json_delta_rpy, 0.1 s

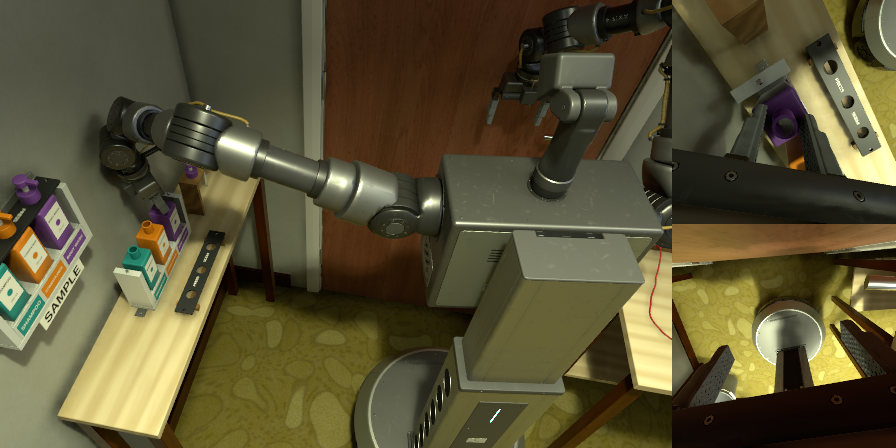R 452 -69 290, 0 0 -100, 0 -100 0, 110. L 238 794 163, 12 -17 -98, -80 -60 1, 36. Base. Camera -594 380 1107, 64 -1 -77, 2 -100 3

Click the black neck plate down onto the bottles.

{"left": {"position": {"x": 0.0, "y": 0.0, "z": 14.0}, "grip": 0.58}}
